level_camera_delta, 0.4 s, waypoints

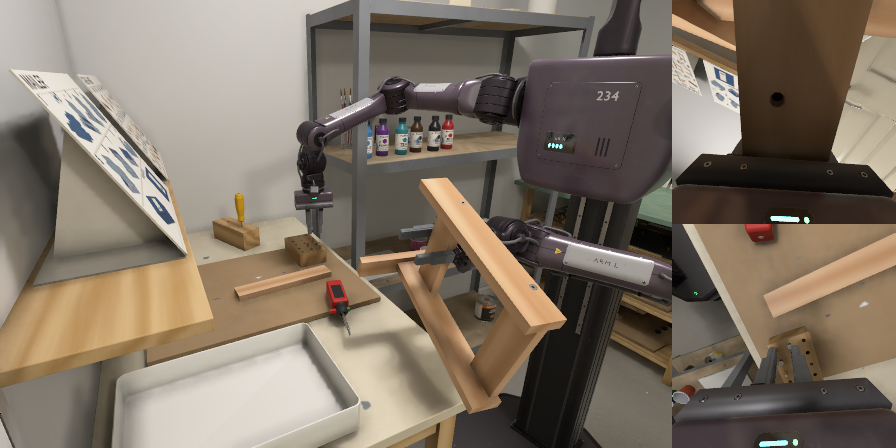R -68 432 1084, 1 100 0, -98 1 -19, 20. L 142 294 649, -95 -1 -30, 28 33 -90, 59. Base. Camera 574, 0 36 93, 100 1 0

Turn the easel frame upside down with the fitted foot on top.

R490512518500505501500 L500461496549500513490 B500500500
